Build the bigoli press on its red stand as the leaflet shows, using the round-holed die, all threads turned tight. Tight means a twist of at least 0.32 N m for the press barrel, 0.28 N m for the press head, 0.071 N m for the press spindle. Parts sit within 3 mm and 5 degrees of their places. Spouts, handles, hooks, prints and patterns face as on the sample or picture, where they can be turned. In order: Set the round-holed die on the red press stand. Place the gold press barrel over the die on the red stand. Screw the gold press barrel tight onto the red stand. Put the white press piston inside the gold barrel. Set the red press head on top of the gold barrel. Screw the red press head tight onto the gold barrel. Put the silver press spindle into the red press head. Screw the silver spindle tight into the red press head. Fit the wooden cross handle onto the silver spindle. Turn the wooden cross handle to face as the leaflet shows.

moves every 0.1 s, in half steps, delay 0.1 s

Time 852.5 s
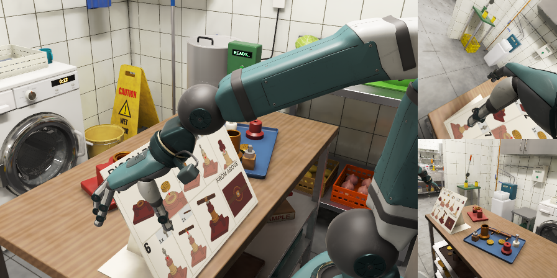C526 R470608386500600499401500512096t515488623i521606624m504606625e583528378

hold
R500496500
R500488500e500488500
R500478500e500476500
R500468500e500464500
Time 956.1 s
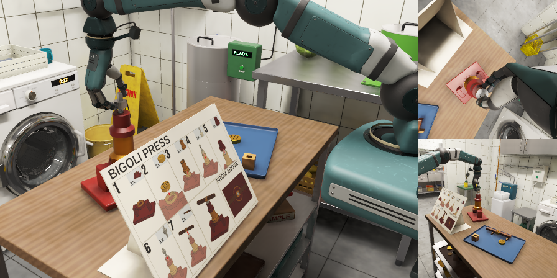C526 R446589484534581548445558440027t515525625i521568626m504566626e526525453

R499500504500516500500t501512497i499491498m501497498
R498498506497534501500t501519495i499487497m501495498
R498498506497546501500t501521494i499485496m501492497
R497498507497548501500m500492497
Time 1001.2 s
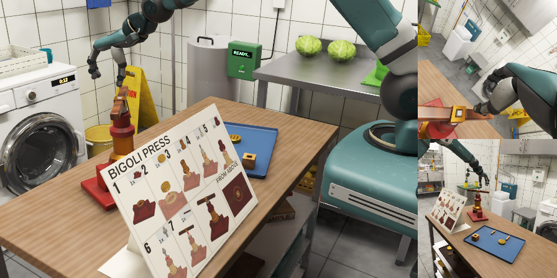C526 R436580496483598507410481539056t515511625i521582626m504582625e548497452

R468526537505502510500
R483526521502502505500
R494526509
R501516503
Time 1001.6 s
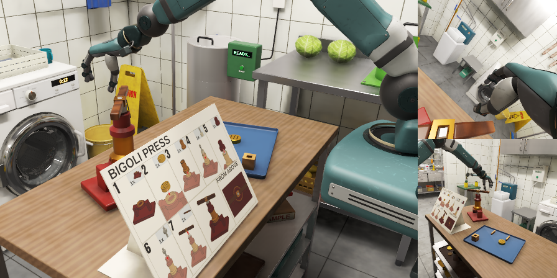C526 R430585503477597510412474540056t515511625i521582626m504582625e542503456

R506506502
R520502508500502500500
R538500513500504500500
R554498510500504500500
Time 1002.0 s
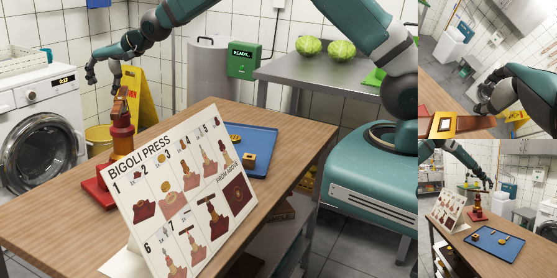C526 R433587504476597511413474541056t515511625i521582626m504582625e543503456

R561500504500504500500
R553500497
R539502494
R526502493
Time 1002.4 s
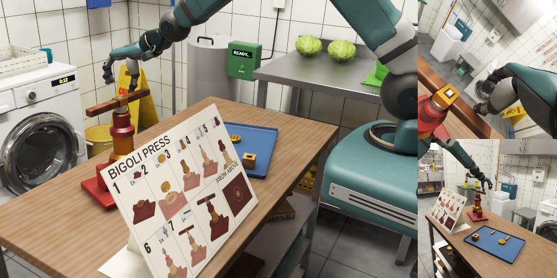C526 R444587504476596512414473543055t515512625i521582626m504582625e549497455

R517500494498500499500t500499499
R510500495
hold
hold
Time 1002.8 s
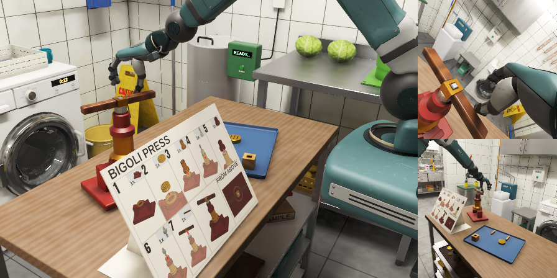C526 R447587503477597512414474544055t515512624i521582626m504582625e552495454

hold
R500500500500500500500t501498500
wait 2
R503500497
R506500496t500499501
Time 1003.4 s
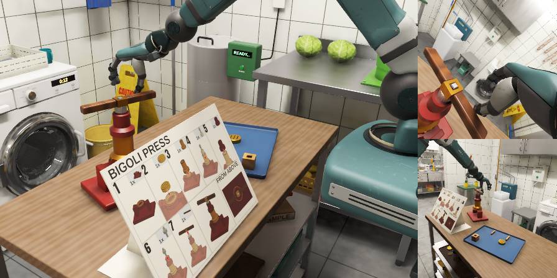C526 R447587503477597512414474544056t515511624i521582626m504582625e552495454

R506500496
R506500496
hold
Rt501496500
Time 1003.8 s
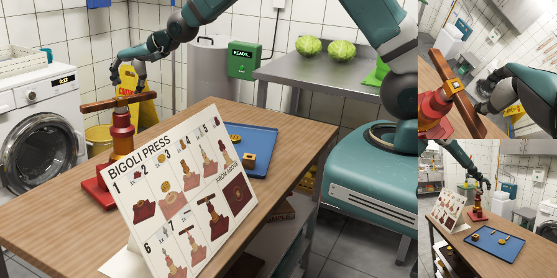C526 R448587502477597512414474544053t515514625i521582626m504582625e552494454

hold
Rt501495500
Rt501494500
hold
Rt502494500
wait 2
R488496508t502494499
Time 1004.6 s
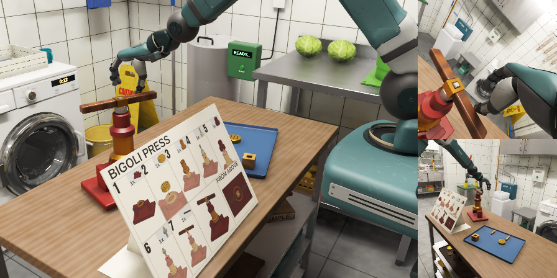C526 R448587502477597512414474544055t515513625i521582626m504582625e552494454

R473488515t502493499
R468468515t501497500
R473450509t499503500
R491438496500498500500
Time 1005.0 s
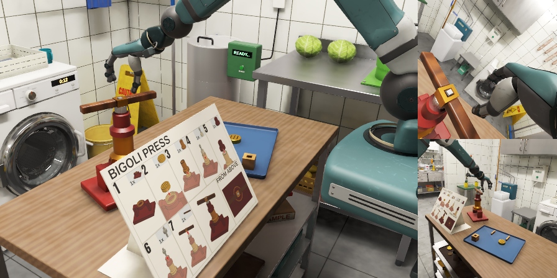C526 R444584505477597511414474544061t516507624i521582626m504582625e551496455

R508436486t499504500
R524442477500498500500
R535456471500498500500
R542484465
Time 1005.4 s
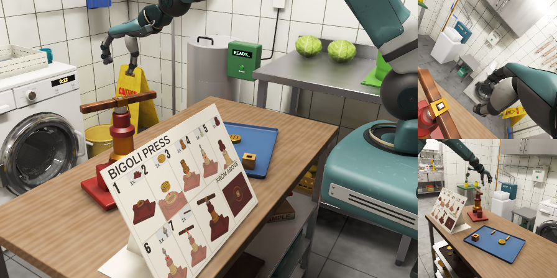C526 R445571502477597511413474543056t515511624i521582626m504582625e556492452

R542516465500498500500
R533544472
R521558480500498500500
R511566487
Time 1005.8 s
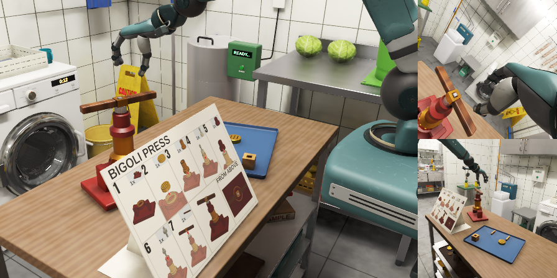C526 R453573495476597511413474542056t515511624i521582626m504582625e562487448

R505562493
R501548498
R499530504
R496514509
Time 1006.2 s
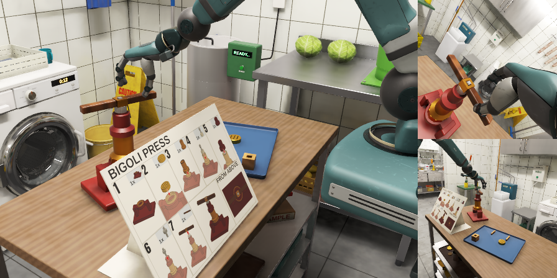C526 R454586494476597511413474541056t515511624i521582626m504582625e557490450

R496504511
R497500507
R499500504500500500500
hold
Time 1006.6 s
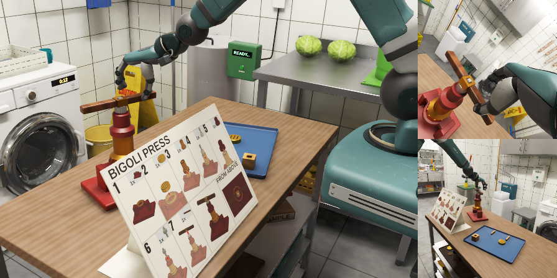C526 R454587495477597511413474541056t516511624i521582626m504582625e556491451

hold
hold
Rt499501500
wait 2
R501490496
R505476493498500499500
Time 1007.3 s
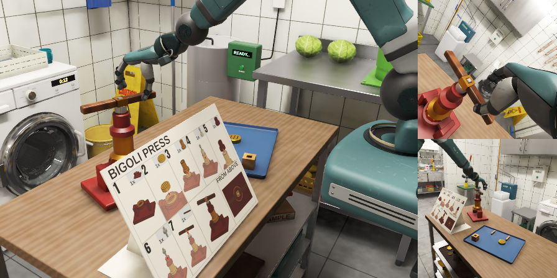C526 R454587495477597511413474542056t515511624i521582626m504582625e556491451

R506454490498498495500
R510436485495498490500
R515428472490496481500
R523434458487496473500
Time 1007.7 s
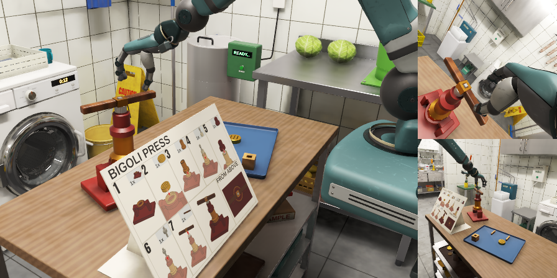C526 R456577493482598508411480541056t515512624i521582626m504582625e563486447

R529452449489494474500
R531470448492492477500
R526484455495494485500
R519492467497496492500
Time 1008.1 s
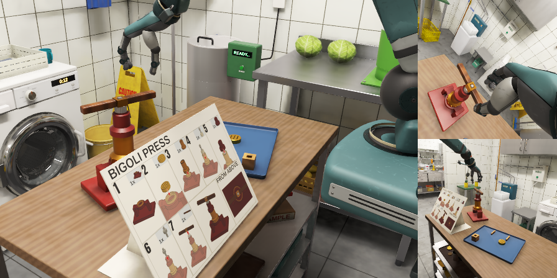C526 R462567482498600501407498538056t515512624i521582626m504582625e568483443

R509500482
hold
hold
R500500500
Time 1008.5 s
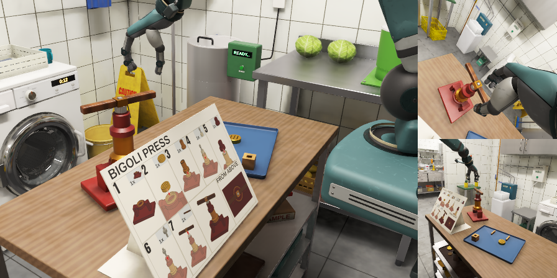C526 R464567479500600500407500537056t515512624i521582626m504582625e569483442

hold
hold
hold
hold
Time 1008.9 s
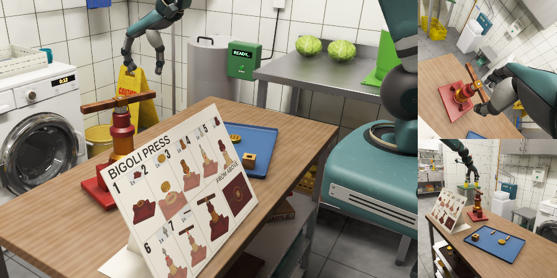C526 R464567479500600500407500537056t515512624i521582626m504582625e569483442

hold
hold
hold
hold
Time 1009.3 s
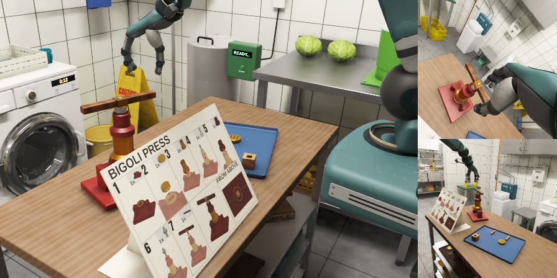C526 R464567479500600500407500537056t515512624i521582626m504582625e569483442

done
